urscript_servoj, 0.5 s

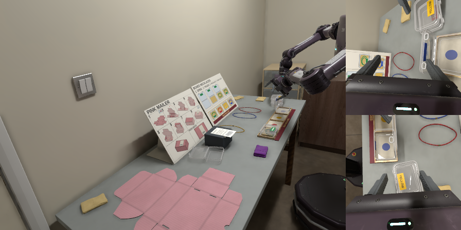R joints 49 87 -77 116 -43 7 38, 387 -278 109, 18 47 -86, 97 -25 7, 78. L joints 53 27 -90 111 -16 -47 7, 439 -126 147, 52 -57 -64, -67 19 -72, 110. Torso joints 798. Base. Camera 504 1421 605, 38 -85 -36, -92 -37 -11
servoj([0.8537, 1.5166, -1.3430, 2.0315, -0.7566, 0.1185, 0.6669]) # right
rq_move(74) # right
servoj([0.9317, 0.4788, -1.5723, 1.9354, -0.2855, -0.8190, 0.1192]) # left
rq_move(0) # left
set_torso([0.798])
set_base([0.000, 0.000, 0.0000])

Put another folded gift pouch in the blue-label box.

servoj([0.9598, 1.3539, -1.2912, 1.5559, -1.0184, 0.3464, 0.4085]) # right
servoj([0.9973, 0.3904, -1.4131, 1.7104, -0.8001, -0.6625, 0.2999]) # left
rq_move(93) # left
